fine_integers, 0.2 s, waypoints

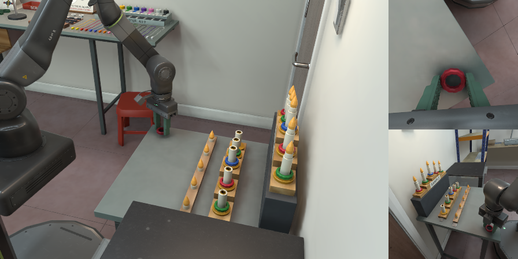R 363 -350 19, 0 0 -100, 38 93 0, 38. Base. Camera -545 -816 680, 78 30 -54, 38 -93 4
36259,-34952,1875,-6016,-30826,-34,3778,0,0,0

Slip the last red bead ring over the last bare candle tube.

36320,-37276,4794,-6020,-30847,-12,3398,-19,17,0
